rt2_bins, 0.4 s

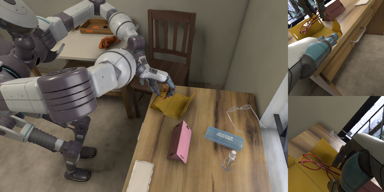R 749 15 864, 22 -11 -97, 96 -14 23, 35, tips 22 29 154, 30 85 154, 5 86 154. L 614 200 760, -13 -17 -98, -64 77 -5, 35, tips 73 -128 91, 37 -178 119, 6 -189 125. Base. Camera 766 -667 1548, -12 69 -71, 99 8 -10

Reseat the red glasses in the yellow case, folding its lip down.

0 128 128 128 128 128 128 211 128 128 128 128 128 128 128 128 128 130 128 122 128 128 128 181 128 128 128 128 128 128 128 128 128 128 128 128
